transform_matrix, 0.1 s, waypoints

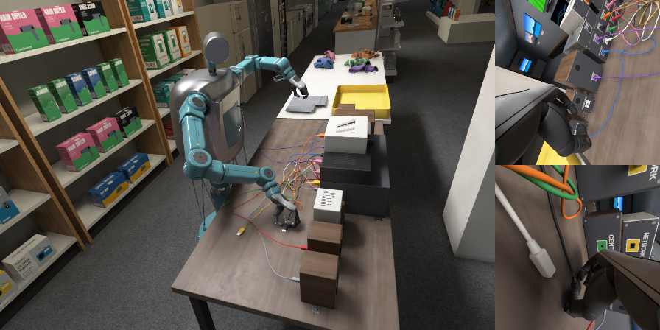R 511 -471 2, -1 -63 -78, 100 -2 0, 10, tips 17 28 106, 18 63 108, 6 43 74. L 428 376 228, 13 25 -96, -89 46 0, 13, tips 18 -27 106, 17 -66 108, 7 -43 74. Base. Camera 742 -1279 830, -34 78 -52, 94 33 -12
right matrix: 0.022 1.000 -0.012 0.511 0.778 -0.024 -0.628 -0.471 -0.628 0.005 -0.778 0.002; gripper: 0.010; thumb: 0.017 0.028 0.106; index: 0.018 0.063 0.108; middle: 0.006 0.043 0.074
left matrix: -0.442 -0.888 0.127 0.428 -0.853 0.460 0.246 0.376 -0.277 0.000 -0.961 0.228; gripper: 0.013; thumb: 0.018 -0.027 0.106; index: 0.017 -0.066 0.108; middle: 0.007 -0.043 0.074
base: 0.000 0.000 0.000

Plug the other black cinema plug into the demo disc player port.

right matrix: 0.022 1.000 -0.012 0.512 0.778 -0.024 -0.628 -0.470 -0.628 0.005 -0.778 0.022; gripper: 0.000; thumb: 0.018 0.033 0.106; index: 0.018 0.056 0.107; middle: 0.006 0.044 0.074
left matrix: -0.443 -0.887 0.130 0.428 -0.852 0.462 0.246 0.376 -0.278 -0.001 -0.961 0.228; middle: 0.007 -0.043 0.073
